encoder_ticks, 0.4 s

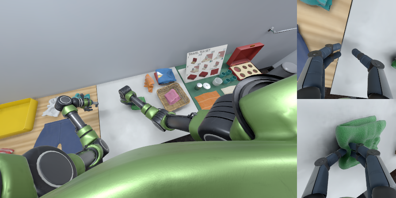R joints -33 19 68 13 -76 127, 495 23 802, -4 -40 -92, -10 -91 40, 4, tips 0 -8 144, 12 13 147, -12 13 147. L joints 26 7 99 44 -106 84, 504 337 908, 14 0 -99, 18 -98 3, 26, tips 0 22 146, 12 -21 147, -12 -21 147. Torso joints 697. Base. Camera 92 -15 1682, 42 -12 -90, -27 -96 0
1675,2259,2819,2195,1185,3494,4,0,-8,144,12,13,147,-12,13,147,2345,2122,3177,2547,845,3005,26,0,22,146,12,-21,147,-12,-21,147,697,0,0,2048

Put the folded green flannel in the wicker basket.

1689,2240,2860,2216,1173,3486,0,0,18,128,12,-12,135,-12,-10,135,2345,2123,3177,2548,844,3005,26,0,22,146,12,-21,147,-12,-21,146,697,0,0,2048
